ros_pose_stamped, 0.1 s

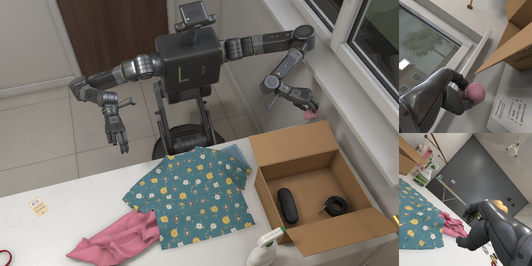R 427 -393 190, 64 -4 -77, 77 11 63, 50, tips 15 14 124, 24 79 125, 6 79 125, -10 40 66, -22 40 59. L 449 440 180, 19 63 -75, -65 -50 -58, 21, tips 15 -25 124, 23 -62 125, 7 -61 125, -10 -43 56, -22 -42 51. Camera 1321 -344 1401, -58 18 -80, 29 96 0
right_pose: {position: {x: 0.4266, y: -0.3929, z: 0.1901}, orientation: {x: 0.632, y: 0.697, z: 0.210, w: 0.266}}
right_gripper: {position: 0.0499}
right_thumb: {thumb_x: 0.0146, thumb_y: 0.0144, thumb_z: 0.1242}
right_index: {index_x: 0.0237, index_y: 0.0793, index_z: 0.1251}
right_middle: {middle_x: 0.0064, middle_y: 0.0794, middle_z: 0.1254}
right_ring: {ring_x: -0.0098, ring_y: 0.0403, ring_z: 0.0660}
right_little: {little_x: -0.0216, little_y: 0.0395, little_z: 0.0591}
left_pose: {position: {x: 0.4489, y: 0.4402, z: 0.1802}, orientation: {x: -0.864, y: 0.360, z: 0.036, w: 0.350}}
left_gripper: {position: 0.0212}
left_thumb: {thumb_x: 0.0153, thumb_y: -0.0250, thumb_z: 0.1240}
left_index: {index_x: 0.0232, index_y: -0.0618, index_z: 0.1251}
left_middle: {middle_x: 0.0068, middle_y: -0.0606, middle_z: 0.1248}
left_ring: {ring_x: -0.0101, ring_y: -0.0432, ring_z: 0.0558}
left_little: {little_x: -0.0218, little_y: -0.0418, little_z: 0.0512}

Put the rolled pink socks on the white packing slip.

right_pose: {position: {x: 0.4264, y: -0.3930, z: 0.1902}, orientation: {x: 0.632, y: 0.697, z: 0.210, w: 0.265}}
right_thumb: {thumb_x: 0.0147, thumb_y: 0.0142, thumb_z: 0.1242}
right_index: {index_x: 0.0237, index_y: 0.0795, index_z: 0.1251}
right_middle: {middle_x: 0.0064, middle_y: 0.0789, middle_z: 0.1253}
right_ring: {ring_x: -0.0098, ring_y: 0.0402, ring_z: 0.0664}
right_little: {little_x: -0.0214, little_y: 0.0395, little_z: 0.0591}
left_pose: {position: {x: 0.4474, y: 0.4371, z: 0.1698}, orientation: {x: -0.868, y: 0.354, z: 0.043, w: 0.345}}
left_gripper: {position: 0.0066}
left_thumb: {thumb_x: 0.0163, thumb_y: -0.0390, thumb_z: 0.1203}
left_index: {index_x: 0.0222, index_y: -0.0542, index_z: 0.1226}
left_middle: {middle_x: 0.0062, middle_y: -0.0539, middle_z: 0.1219}
left_ring: {ring_x: -0.0103, ring_y: -0.0435, ring_z: 0.0556}
left_little: {little_x: -0.0214, little_y: -0.0418, little_z: 0.0512}
